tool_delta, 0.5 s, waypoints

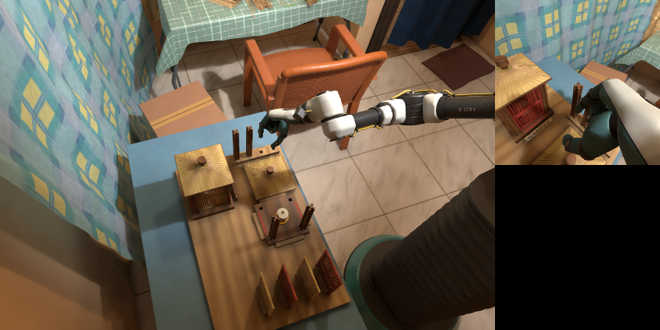R 71 844 615, -37 86 -34, -69 -1 72, 23, tips 15 20 124, 15 74 125, 6 43 74, -10 40 66, -22 39 59. Base. Camera 1100, 1 85 53, 100 -1 0

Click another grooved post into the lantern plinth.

R473593504475500546499t500500500i500501500m500500500r500500500l501500499 B500500500
